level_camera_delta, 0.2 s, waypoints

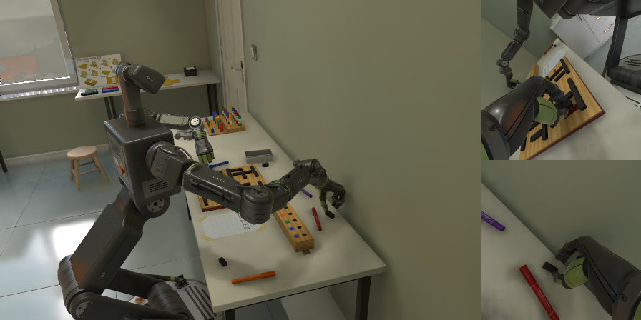R 283 786 1237, 2 100 1, 89 -2 46, 27, tips 14 26 124, 24 68 126, 6 68 125, -10 40 66, -21 39 60. L -215 777 1602, 17 97 -19, -17 22 96, 10, tips 14 -35 124, 23 -61 125, 6 -60 125, -10 -43 56, -22 -42 51. Base. Camera 832, -3 42 91, 100 7 0

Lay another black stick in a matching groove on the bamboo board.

R499520505500500501501t500500500i500500500m500500500r500500500l500500500 L499507502500499500490t501484495i499508497m500509496r500501500l501501501 B500500500
